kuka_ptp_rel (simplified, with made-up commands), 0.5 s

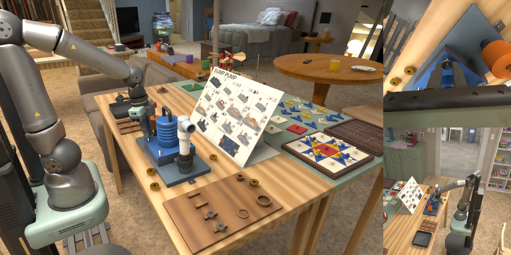R joints 28 -14 34 136 1 50 50, 341 28 90, 11 -11 -99, 71 71 0, 20. Torso joints 374. Base. Camera 105 -767 542, 42 78 -47, 88 -48 -1

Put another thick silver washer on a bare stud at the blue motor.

PTP_REL {A1 0.14, A2 1.52, A3 0.92, A4 1.46, A5 -1.00, A6 -2.75, A7 1.49}
GRIP(15.8)
